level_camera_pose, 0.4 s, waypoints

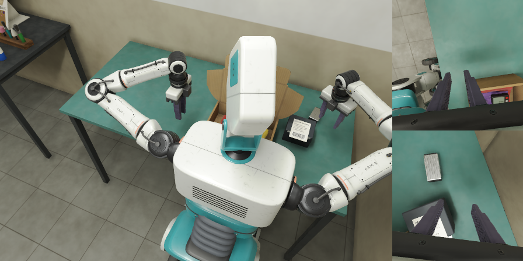R 581 884 782, 16 98 13, 60 1 -80, 64. L -60 840 777, 0 100 0, 41 0 91, 30. Base. Camera 1018, 0 77 63, 100 -1 0
R645721445516598513560501420064 L485710444500600500541500591030 B500500500

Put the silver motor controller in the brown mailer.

R652728469520595525578500437068
